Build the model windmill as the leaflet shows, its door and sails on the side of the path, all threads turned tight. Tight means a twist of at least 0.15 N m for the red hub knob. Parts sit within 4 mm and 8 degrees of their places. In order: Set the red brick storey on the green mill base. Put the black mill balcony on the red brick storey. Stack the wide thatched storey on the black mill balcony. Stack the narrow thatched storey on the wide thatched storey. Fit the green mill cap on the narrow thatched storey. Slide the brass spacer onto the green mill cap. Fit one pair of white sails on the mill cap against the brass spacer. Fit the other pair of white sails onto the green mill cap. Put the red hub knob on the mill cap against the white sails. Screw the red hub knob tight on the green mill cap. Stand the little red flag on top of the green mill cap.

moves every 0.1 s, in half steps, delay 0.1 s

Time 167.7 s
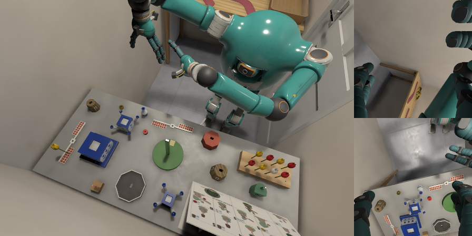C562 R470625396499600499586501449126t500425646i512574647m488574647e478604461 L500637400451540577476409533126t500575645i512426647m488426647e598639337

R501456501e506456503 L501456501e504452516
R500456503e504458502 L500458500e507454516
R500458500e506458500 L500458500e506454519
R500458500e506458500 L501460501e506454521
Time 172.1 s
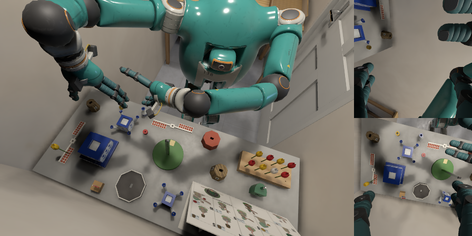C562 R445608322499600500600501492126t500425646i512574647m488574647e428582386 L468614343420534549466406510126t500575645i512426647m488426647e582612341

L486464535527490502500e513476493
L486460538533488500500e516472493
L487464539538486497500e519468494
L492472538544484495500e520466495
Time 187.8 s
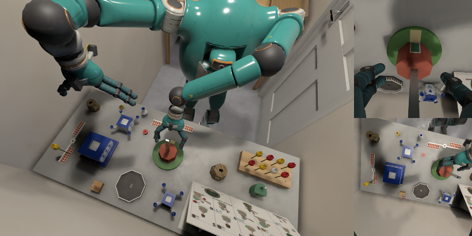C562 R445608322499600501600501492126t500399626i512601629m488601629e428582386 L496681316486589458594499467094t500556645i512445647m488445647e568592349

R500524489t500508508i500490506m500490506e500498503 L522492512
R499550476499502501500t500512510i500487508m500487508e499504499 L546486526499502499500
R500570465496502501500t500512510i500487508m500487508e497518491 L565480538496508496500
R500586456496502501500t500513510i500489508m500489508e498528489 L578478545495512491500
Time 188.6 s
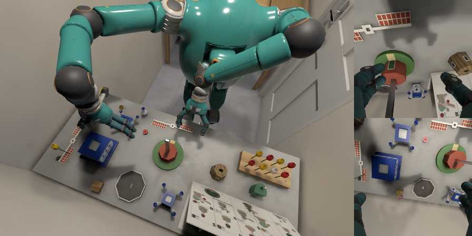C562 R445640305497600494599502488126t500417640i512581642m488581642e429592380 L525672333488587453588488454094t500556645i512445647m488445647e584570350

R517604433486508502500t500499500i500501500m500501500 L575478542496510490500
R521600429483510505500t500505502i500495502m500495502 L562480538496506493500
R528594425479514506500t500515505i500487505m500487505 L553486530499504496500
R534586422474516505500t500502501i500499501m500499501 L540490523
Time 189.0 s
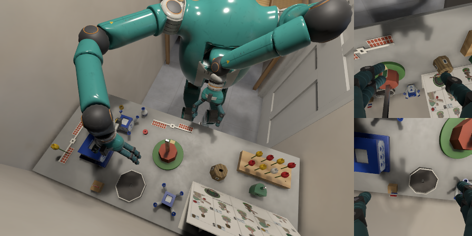C562 R450662289493598483598504480126t500424644i512576644m488576644e434603371 L539668341489587451584482449094t500556645i512445647m488445647e591562352

R531578428472516505500t500509504i500493503m500493503 L522494512
R522576439473514503500t500488496i500509497m500509497
R510572455480510502500i500507497m500507497
R503568468486508502500
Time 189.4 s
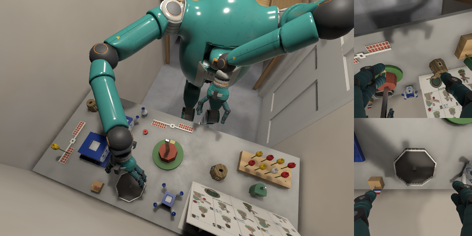C562 R455679276488594467595502470126t500422644i512578644m488578644e439613365 L542667343490587452584482449094t500556645i512445647m488445647e593560353

R499558479487506501500 L500500500
R499548490492504500500t500499499
R497526497
hold
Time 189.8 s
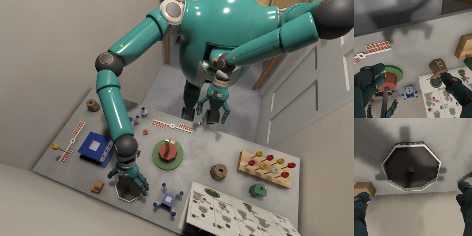C562 R454689273487592462594500467126t500418642i512581643m488581643e441619364 L542667343490587452584482449094t500556645i512445647m488445647e593560353

R500500500499500501500
hold
R500500500
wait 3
R500498497
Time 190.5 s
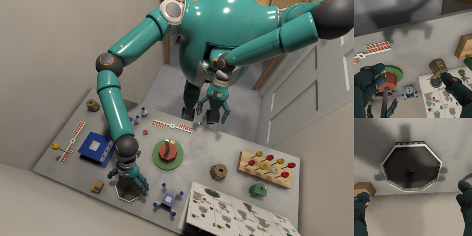C562 R454689273486591461594500467126t500418641i512581643m488581643e441619364 L542667343490587452584482449094t500556645i512445647m488445647e593560353

hold
hold
hold
R500520506
R500538508
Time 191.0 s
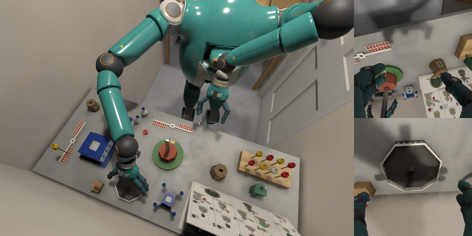C562 R454690273486591461594500467126t500418641i512581643m488581643e441619364 L542667343490587452584482449094t500556645i512445647m488445647e593560353

R500548506
R500546500
R499542501
R500532500
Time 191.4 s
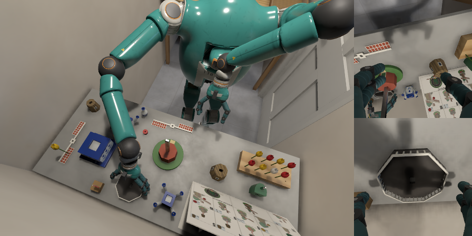C562 R454700273486591462594500467126t500418641i512581643m488581643e442625364 L542667343490587452584482449094t500556645i512445647m488445647e593560353

R499516499
R500506500
R500500500e502492496
Re502492496
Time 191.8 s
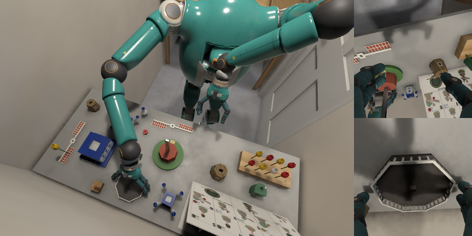C562 R454703273486591462594500467126t500418641i512581643m488581643e443625364 L542667343490587452584482449094t500556645i512445647m488445647e593560353

hold
Rt500506503i500496502m500496502
R500498500t500506504i500496503m500496503
R500496500i500496503m500496503
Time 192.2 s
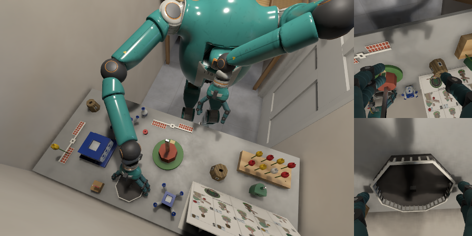C562 R454703273486591462594500467126t500420643i512580643m488580643e443625364 L542667343490587452584482449094t500556645i512445647m488445647e593560353

R500496500t500503502i500496503m500496503
Rt500503501i500493502m500493502
Rt500504500i500492501m500492501
Rt500503500
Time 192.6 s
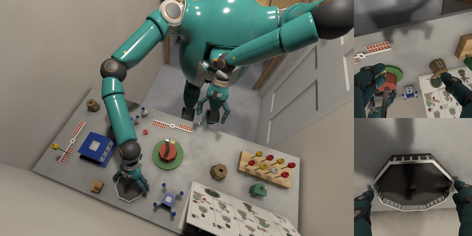C562 R454702273486591461594500467126t500425646i512573647m488573647e443625364 L542667343490587452584482449094t500556645i512445647m488445647e593560353

Rt500502500i500496500m500496500
Rt500504500i500495500m500496500
Rt500504500i500495500m500495500
Rt500504500i500499500m500496500
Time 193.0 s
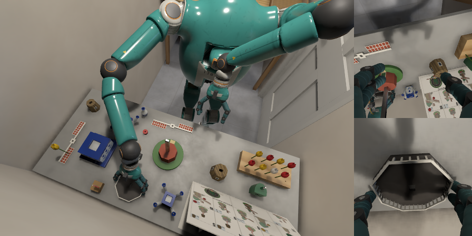C562 R454702273486591461594500467120t500429645i512567647m488566647e443625364 L542667343490587452584482449094t500556645i512445647m488445647e593560353

Rt500503501i500498500m500499500
R500496500t500509503i500493502m500494502
R500482500t500515504i500487503m500489503
R501462501t500518504i500486503m500487503
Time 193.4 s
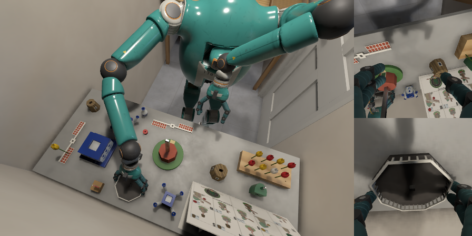C562 R454701273486591461594500467118t500431646i512566647m488565647e442624364 L542667343490587452584482449094t500556645i512445647m488445647e593560353

R503440500501502501500t500518503i500485502m500487502
R511424500503506500500i500482503m500493501
R534412501501520499500i500480503m500497500
R558410504501534499500i500479503
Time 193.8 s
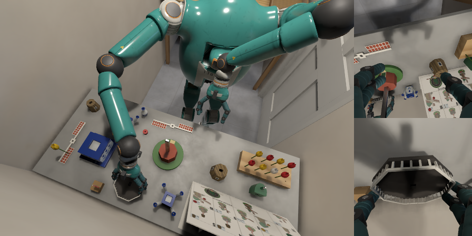C562 R457685274483592463592501460113t500433646i512568646m488558648e442616364 L542667343490587452584482449094t500556645i512445647m488445647e593560353

R581418504501542499500
R595430505503548500500
R592440505501544501500e567468454
R583446504499534501500e561468463
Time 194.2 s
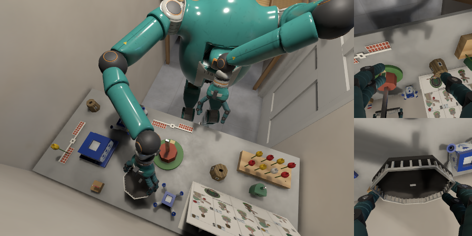C562 R474670275474592470576501435113t500433646i512567646m488558648e453609355 L542667343490587452584482449094t500556645i512445647m488445647e593560353

R568452505499522501500
R554456505500510500500
R531474501
hold
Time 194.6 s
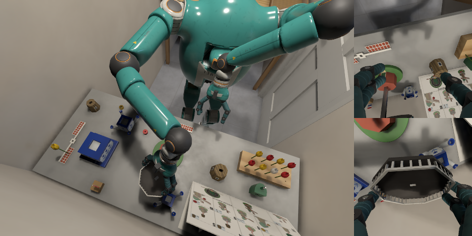C562 R487660275469591474567501425113t500433646i512567646m488558648e461605351 L542667343490587452584482449094t500556645i512445647m488445647e593560353

R500500500500500500500
hold
hold
B500500490
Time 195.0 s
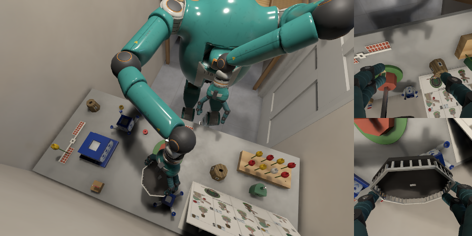C562 R487660275469591474566501425113t500433646i512567646m488558648e461605351 L542667343490587452584482449094t500556645i512445647m488445647e593560353

B500500473
B500500456
B500500445
B500500440
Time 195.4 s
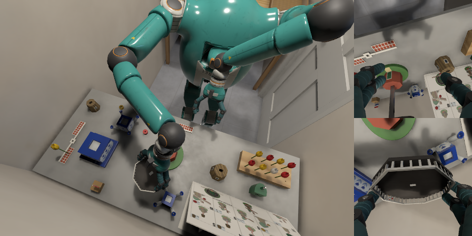C562 R470660284466591477557501418113t500433646i512567646m488558648e453605362 L532667345484587453578482440094t500556645i512445647m488445647e584560348

R500500500 B500501444
Ri500478503 B500501454
B500500470
B500500488
